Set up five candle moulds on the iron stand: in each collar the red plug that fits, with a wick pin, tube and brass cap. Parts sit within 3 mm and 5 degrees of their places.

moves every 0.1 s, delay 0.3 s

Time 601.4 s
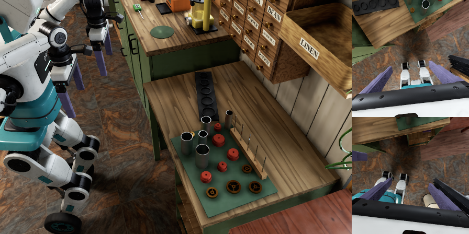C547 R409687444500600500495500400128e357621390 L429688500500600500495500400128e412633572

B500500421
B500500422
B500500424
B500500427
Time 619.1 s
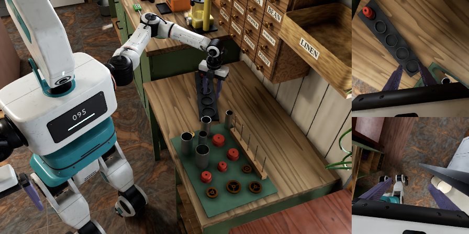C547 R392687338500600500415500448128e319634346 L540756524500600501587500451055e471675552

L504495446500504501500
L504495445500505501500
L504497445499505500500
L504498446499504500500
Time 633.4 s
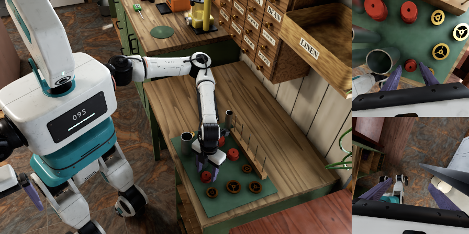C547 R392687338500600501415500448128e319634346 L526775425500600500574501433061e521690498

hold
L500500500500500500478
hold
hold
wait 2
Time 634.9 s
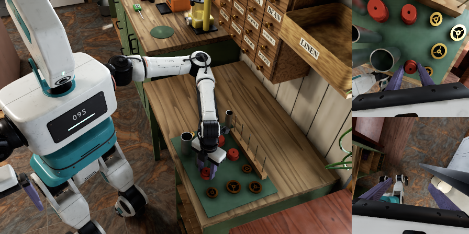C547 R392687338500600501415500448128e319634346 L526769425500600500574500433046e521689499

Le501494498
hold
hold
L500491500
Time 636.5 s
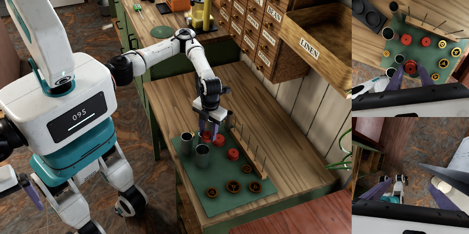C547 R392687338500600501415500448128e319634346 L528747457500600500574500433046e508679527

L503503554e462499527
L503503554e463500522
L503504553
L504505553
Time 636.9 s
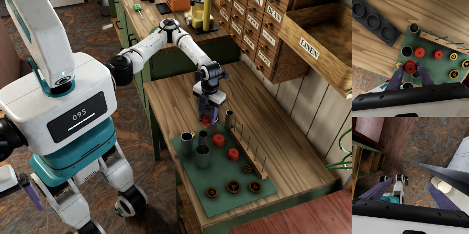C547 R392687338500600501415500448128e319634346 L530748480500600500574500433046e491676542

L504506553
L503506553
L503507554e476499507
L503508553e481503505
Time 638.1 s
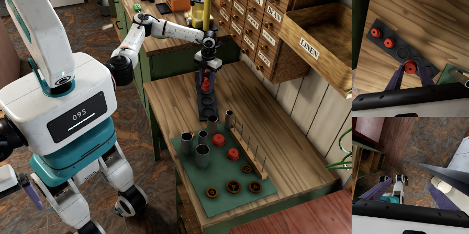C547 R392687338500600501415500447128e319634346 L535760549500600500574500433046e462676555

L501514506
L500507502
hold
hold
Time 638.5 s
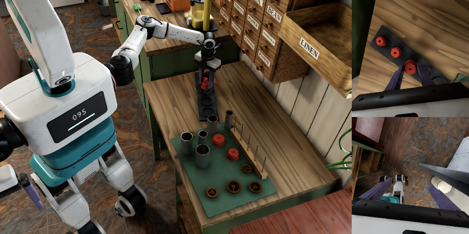C547 R392687338500600501415500448128e319634346 L536769559500600500574500433046e464679555

L501505499
L502511498
L502512499500496500500e503508499
L501510499500492500500e503505499
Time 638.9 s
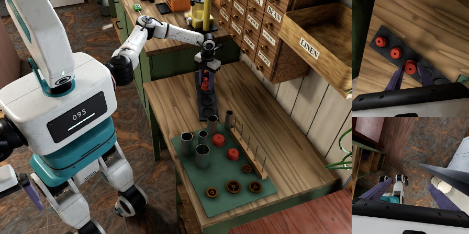C547 R392687338500600501415500448128e319634346 L536770559500600500574500433046e465679555

L500509500500491500500e503502499
L500509500500492500500e503502499
L500506500500495499500
hold
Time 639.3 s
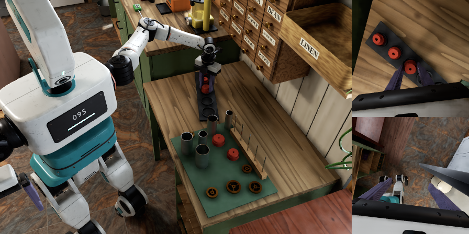C547 R392686338500600500415500447128e319634346 L537775559500600500579500439046e466681554

hold
L500503500500500500515
hold
L500503500500500500500
hold
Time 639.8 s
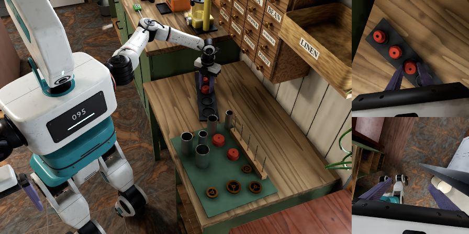C547 R392687338500600501415500447128e319634346 L537776559500600500583500444046e467682554

hold
hold
L500490500500500500506
L500480499
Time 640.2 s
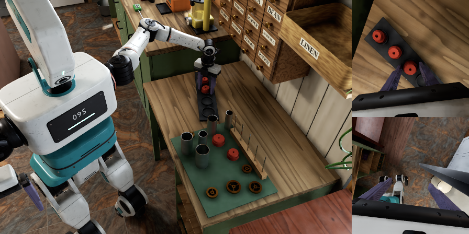C547 R392687338500600500415500448128e319634346 L537777559500600500583500444061e467682554

L500473496500501500500
L502470491500502500500e495494502
L505471478500503500500
L508474465500505500500
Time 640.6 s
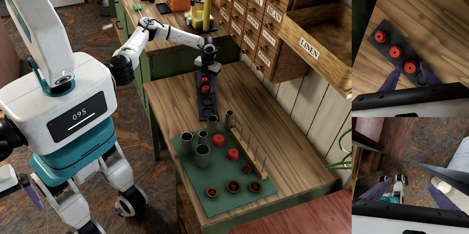C547 R392687338500600500415500448128e319634346 L537773559500600500583500444067e466680554

L509478456500507501500
L510481452500508501500e515496496
L511483450499508500500e518501495
L511484450499507500500e519500494
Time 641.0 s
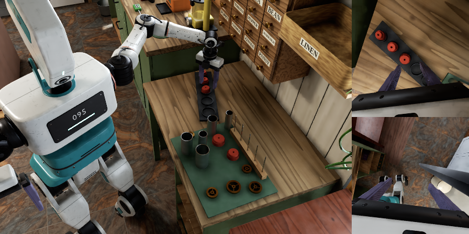C547 R392687338500600500415500448128e319634346 L539760550501600501580500440067e465677554

L511485450500508500500e523500492
L511487450500508501500e526501490
L512487449499508500500e528502488
L511488449499508500500e531504485
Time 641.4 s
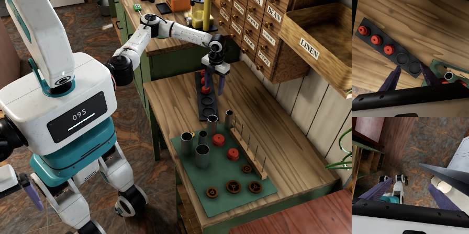C547 R392687338500600500415500448128e319634346 L543753528501600501573500431067e472676552

L511489449500508500500
L511491449500508500500
L511494448499508500500
L512497448499508500500
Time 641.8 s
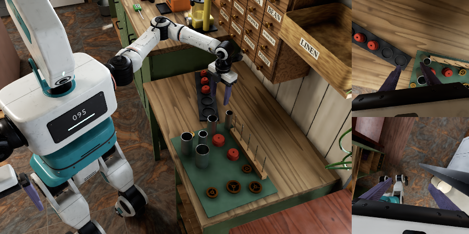C547 R392686338500600500415500447128e319634346 L547747506500600501564500423067e484677547

L512502448500508500500
L511506449500508500500
L510514451499508500500
L510523455499507500500
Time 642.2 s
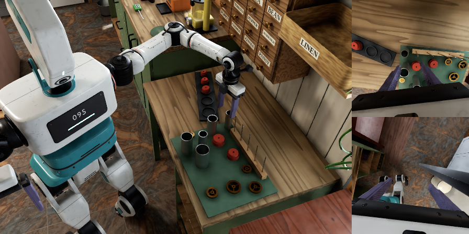C547 R392687338500600500415500447128e319634346 L552744483500600501554500416067e499678536

L508533463500506499500
L506539472500505499500
L504538483
L503533492
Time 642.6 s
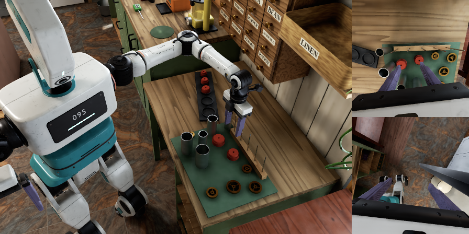C547 R392687338500600500415500447128e319634346 L556750462499600501544501410067e511680522

L501524497e502502496
L500516500499501500500
L500508500
hold
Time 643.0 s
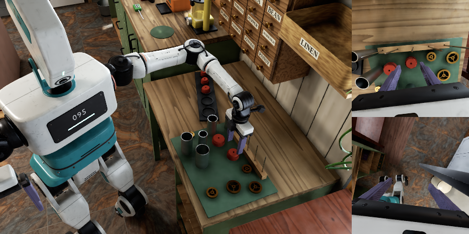C547 R392687338500600500415500447128e319634346 L558766453500600501540501408067e516685513

hold
hold
L500508500
L500517500
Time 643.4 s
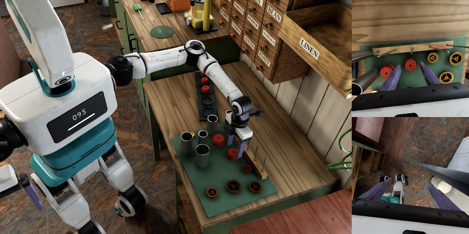C547 R392687338500600501415500448128e319634346 L558770453500600500539500408067e516685513

L500519500
L500515499
L500508500
hold
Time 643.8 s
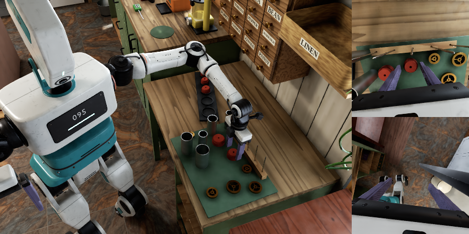C547 R392687338500600501415500448128e319634346 L558775453500600500539501408067e516686512

hold
hold
L500500500500500499478
hold
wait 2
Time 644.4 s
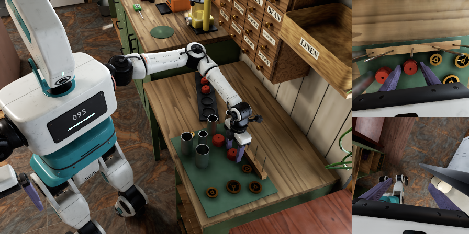C547 R392687338500600500415500448128e319634346 L558778453500600500539500408067e516687511

hold
hold
L500496501500500501493
L500488501500500501504
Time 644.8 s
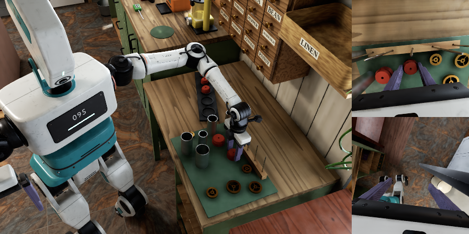C547 R392687338500600500415500448128e319634346 L558778453501600500539500408051e516687511

L500477499
L500468499
L500469500
L500475500
L500485500
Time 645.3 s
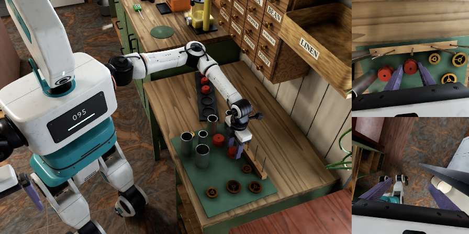C547 R392687338500600501415500447128e319634346 L558773453500600500539500408051e516686512

L500494499
L500498499
hold
L500500500
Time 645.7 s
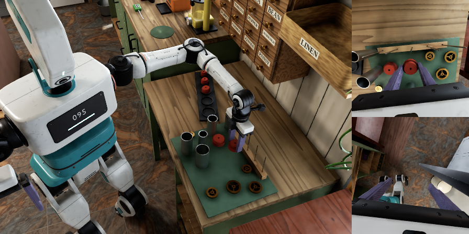C547 R392687338500600501415500448128e319634346 L558762453500600500539500408051e515683514

L500496502
L499488506
L496482515500499500500
L492481528
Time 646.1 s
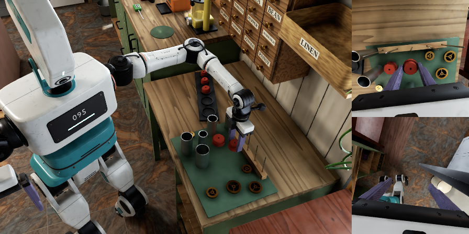C547 R392687338500600500415500448128e319634346 L558762453500600500539500408051e515683514

L489483538500499500500
L488486545500499500500
L487490549500498501500
L486493550501498501500
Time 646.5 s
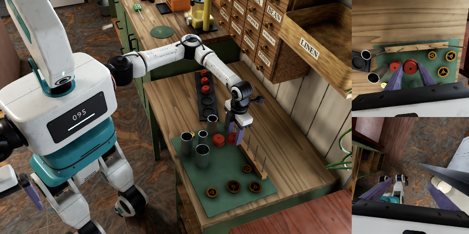C547 R392687338500600501415500448128e319634346 L556755460500600500540500408051e512681520

L487494551
L487496551500499500500e466497528
L486497551500498500500
L486499550
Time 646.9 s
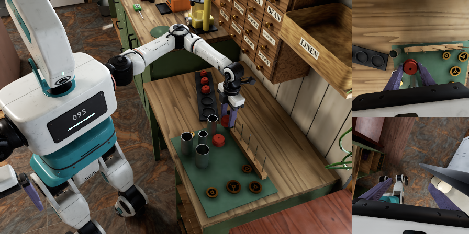C547 R392687338500600501415500448128e319634346 L551750481500600500542500409051e500678535

L487501550501498501500
L487503551e468498515
L487507551
L487512549500499500500
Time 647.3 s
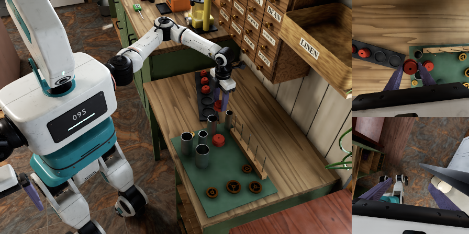C547 R392687338500600501415500448128e319634346 L545749503501600500543500410051e484676547

L488518545500498500500
L489524541501498500500e483502505
L492529532e490505503
L495530520e497504501
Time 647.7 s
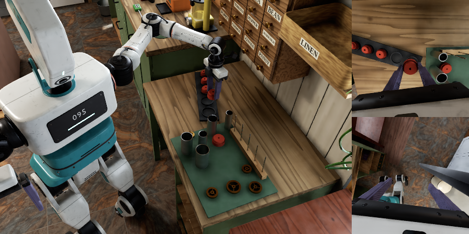C547 R392687338500600501415500448128e319634346 L540752525500600500545500411051e471674553

L498526510e501504500
L499519504
L500510502
L500504501
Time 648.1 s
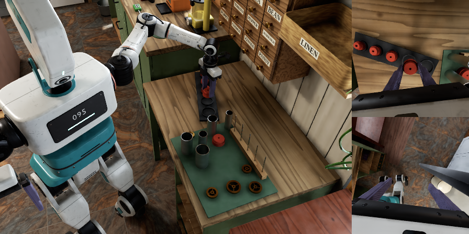C547 R392686338500600501415500447128e319634346 L537764539500600500547500412051e466676554

hold
hold
hold
L501505499
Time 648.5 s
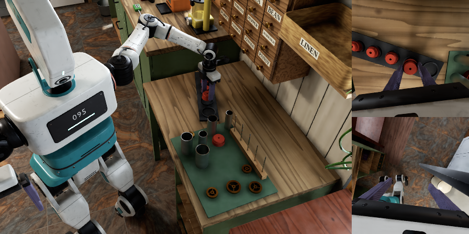C547 R392687338500600500415500448128e319634346 L536770540500600501547501412051e467677554

L501511498500499500500
L501512498500496500500
L501509500500493500500
L500509500500491499500
L500509500500491499500
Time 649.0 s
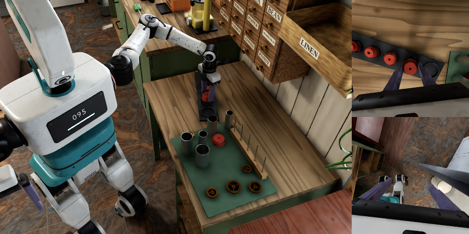C547 R392687338500600501415500448128e319634346 L537772540500600501547501412051e468677553

L500506500500495500500
L500503500500498500500
hold
hold
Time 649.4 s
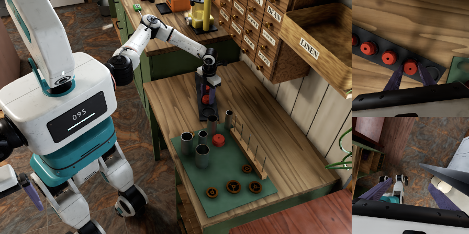C547 R392687338500600501415500447128e319634346 L537776540500600501557500418051e470677553

L500503500500500500516
hold
hold
hold
hold
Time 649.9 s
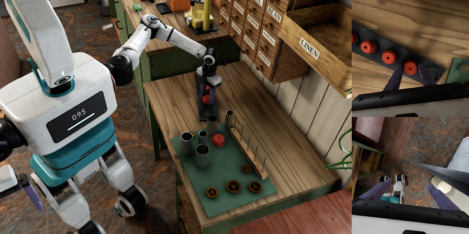C547 R392687338500600501415500447128e319634346 L537776540501600501559500419051e470677553

hold
hold
hold
hold
